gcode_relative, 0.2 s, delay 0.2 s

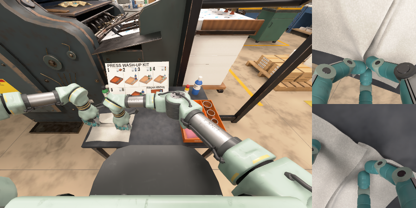R 429 190 15, 2 0 -100, -100 3 -2, 46, tips 0 -73 148, 9 5 146, -8 5 146. L 445 368 38, -4 0 -100, -53 -85 2, 3, tips 0 12 147, 3 -4 142, -12 -3 147. Base. Head 0 48. Camera 103 3 600, 67 0 -75, 0 -100 0

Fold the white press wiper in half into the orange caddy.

T1 G91 G1 X0.1 Y0.3 Z0.7 A0.0 B0.0 C0.0 S30.6
T1 M100 (thumb) 0.0 6.5 -1.0
T2 G91 G1 X0.0 Y0.0 Z0.0 A0.0 B0.0 C0.0 S0.7
